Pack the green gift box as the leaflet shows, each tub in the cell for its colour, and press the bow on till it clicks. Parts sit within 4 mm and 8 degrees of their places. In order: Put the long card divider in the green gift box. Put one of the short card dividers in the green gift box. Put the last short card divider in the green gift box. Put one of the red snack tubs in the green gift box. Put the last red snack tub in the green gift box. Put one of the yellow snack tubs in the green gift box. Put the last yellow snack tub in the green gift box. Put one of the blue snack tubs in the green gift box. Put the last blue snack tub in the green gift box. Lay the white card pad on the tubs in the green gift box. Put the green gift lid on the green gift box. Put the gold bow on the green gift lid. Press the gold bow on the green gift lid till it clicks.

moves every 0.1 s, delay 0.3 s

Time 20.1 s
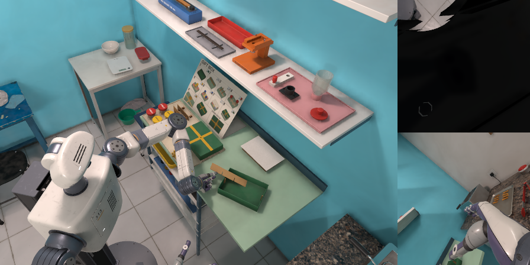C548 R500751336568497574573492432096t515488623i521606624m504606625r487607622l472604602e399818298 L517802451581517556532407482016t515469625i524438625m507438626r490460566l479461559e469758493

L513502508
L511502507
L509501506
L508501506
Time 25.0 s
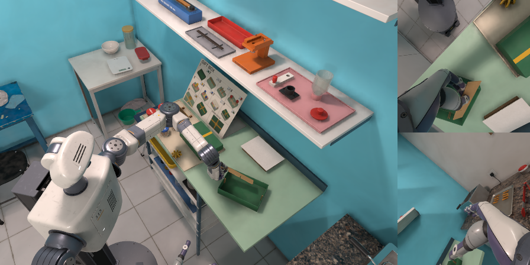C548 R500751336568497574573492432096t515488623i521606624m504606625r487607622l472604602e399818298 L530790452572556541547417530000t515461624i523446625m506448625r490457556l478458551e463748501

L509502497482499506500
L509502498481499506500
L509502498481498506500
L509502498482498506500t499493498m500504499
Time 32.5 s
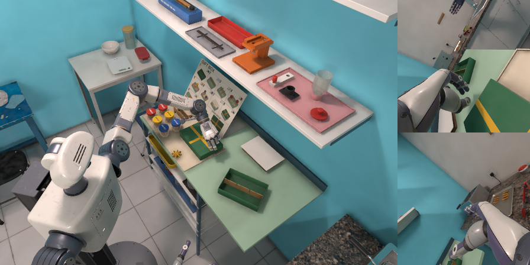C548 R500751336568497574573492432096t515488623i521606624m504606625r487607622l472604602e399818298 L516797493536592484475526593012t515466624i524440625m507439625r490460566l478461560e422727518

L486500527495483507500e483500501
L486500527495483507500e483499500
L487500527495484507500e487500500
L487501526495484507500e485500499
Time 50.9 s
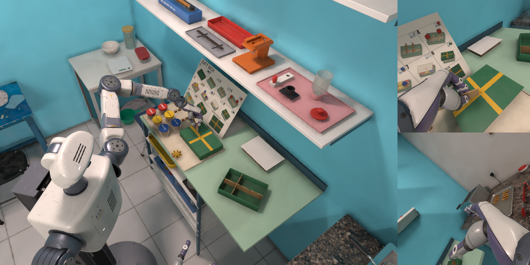C548 R500751336568497574573492432096t515488623i521606624m504606625r487607622l472604602e399818299 L496793525510594466404501473000t515460624i524447625m507446625r490458558l478458552e394720515

L530500454501510499500
L529500455501511499500
L529500454500511500500
L529499455500510500500
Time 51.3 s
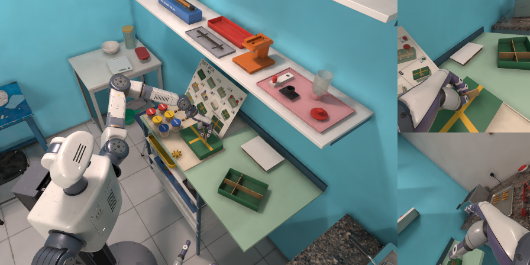C548 R500751336568497574573492432096t515488623i521606624m504606625r487607622l472604602e399818299 L509793505504594465401500488000t515460624i524447625m507446625r490458558l478458552e406721517

L530500455501510500500
L530500455501511500500
L529500454500511500500
L530499454500510499500
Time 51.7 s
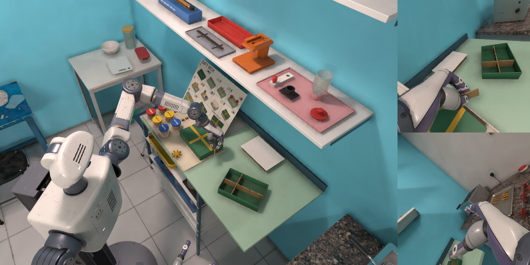C548 R500751336568497574573492432096t515488623i521606624m504606625r487607622l472604602e399818299 L521793485499594466400501504000t515460624i524447625m507446625r490458558l478458552e419727518

L530499454501510499500
L529500454501510500500
L529501454501510500500
L530500454501511500500
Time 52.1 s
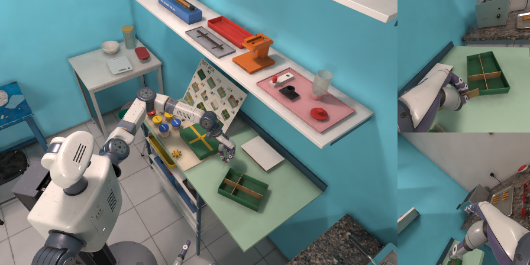C548 R500751336568497574573492432096t515488623i521606624m504606625r487607622l472604602e399818299 L534793466494594467402501520000t515460624i524447625m507446625r490458558l478458552e436740515

L529500455501511500500
L528502456501510499500
L525504461501509499500e535509469
L519507470500507500500
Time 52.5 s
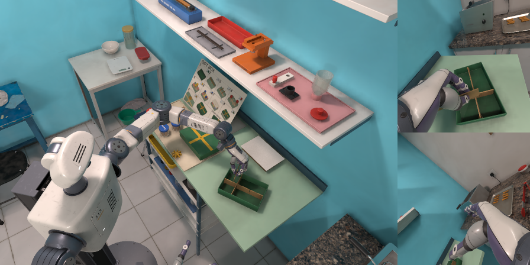C548 R500751336568497574573492432096t515488623i521606624m504606625r487607622l472604602e399818299 L546793446489595470406500535000t515460624i524447625m507446625r490458558l478458552e455752506

L512509482500504500500
L505507492
L501502498
L500500500
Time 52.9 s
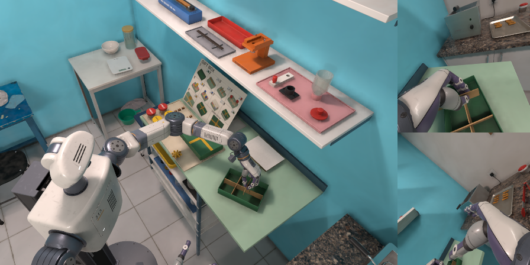C548 R500751336568497574573492432096t515488623i521606624m504606625r487607622l472604602e398818299 L556794429485595473412500547000t515460624i524447625m507446625r490458558l478458552e470757492

hold
L500500500500500499500
L499500500498498497500
L498501501497496494500
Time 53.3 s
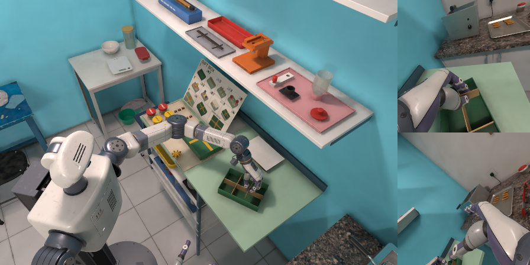C548 R500751336568497574573492432096t515488623i521606624m504606625r487607622l472604602e398818298 L558796427485595473413500549000t515460624i524447625m507446625r490458558l478458552e472758490

L498504501
L499506501499499498500
L501506499
L501505499
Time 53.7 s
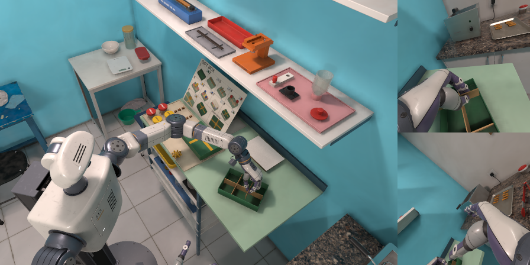C548 R500751336568497574573492432096t515488623i521606624m504606625r487607622l472604602e398818298 L558796427490595471411505546000t515460624i524447625m507446625r490458558l478458552e470758492

L500503499499500500500
L499502499499500501500
L499502500497500502500
L500503501496500502500
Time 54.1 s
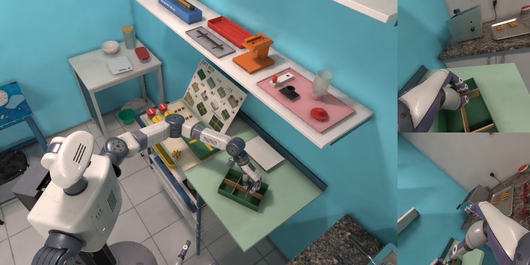C548 R500751336568497574573492432096t515488623i521606624m504606625r487607622l472604602e398818298 L558799427492595470411507545000t515460624i524447625m507446625r490458558l478458552e469759493

L501506502496500502500
L501507501
L501509501499500501500
L500509500
